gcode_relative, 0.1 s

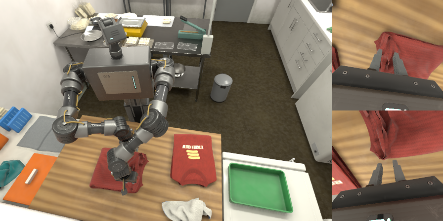R 390 34 133, 1 8 -100, -19 -98 -8, 27. L 586 26 131, 0 0 -100, -15 -99 0, 30. Base. Camera 864 252 1143, -61 0 -79, 4 100 -3

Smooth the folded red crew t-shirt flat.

T1 G91 G1 X-2.4 Y-11.1 Z-0.1 A-0.6 B0.3 C0.0 S23.5
T2 G91 G1 X-1.9 Y-3.1 Z-0.2 A-0.1 B0.2 C3.0 S34.7
